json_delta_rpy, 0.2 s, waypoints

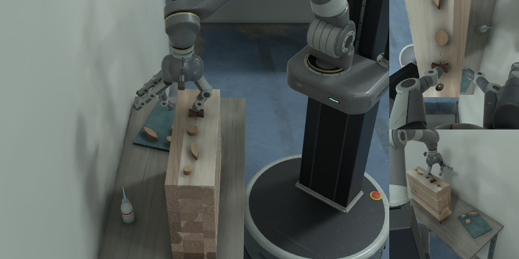R 547 -176 358, 3 -3 -100, 60 -80 4, 50, tips 0 -37 175, 30 125 157, 0 36 178, -30 124 157. Base. Camera 1491 729 1444, -55 -50 -67, -65 76 -4

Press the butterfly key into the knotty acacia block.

{"arm": {"position": {"x": -0.8, "y": -0.6, "z": -2.1}, "rotation": {"roll": -0.5, "pitch": -0.2, "yaw": 0.0}, "thumb": {"thumb_x": 0.0, "thumb_y": -1.1, "thumb_z": 0.4}, "index": {"index_x": 0.0, "index_y": 0.4, "index_z": -0.1}, "middle": {"middle_x": 0.0, "middle_y": 0.1, "middle_z": -0.1}, "ring": {"ring_x": 0.0, "ring_y": 0.2, "ring_z": -0.1}}, "base": {"forward": 0.1, "left": 0.0, "turn_left": 0.0}}
